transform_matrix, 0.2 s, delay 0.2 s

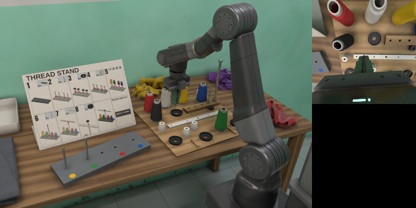R 552 60 112, 0 0 -100, 17 -99 0, 7. Base. Camera -488 649 777, 78 -37 -50, -41 -91 3
matrix: 0.985 0.171 -0.002 0.552 0.171 -0.985 -0.002 0.060 -0.002 0.002 -1.000 0.112; gripper: 0.007
base: 0.000 0.000 0.000

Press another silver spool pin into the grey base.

matrix: 0.985 0.172 -0.003 0.523 0.172 -0.985 0.003 0.155 -0.002 -0.003 -1.000 0.110; gripper: 0.000
